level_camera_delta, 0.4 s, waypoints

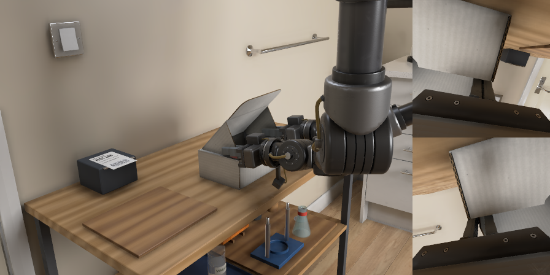R 169 365 1125, -74 15 65, -66 0 -75, 14. L 42 366 978, -74 16 66, -66 -1 -75, 2. Base. Camera 1265, -1 32 95, 100 4 0

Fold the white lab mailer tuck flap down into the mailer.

R519495487500499499500 L500500500500500500498 B500500500
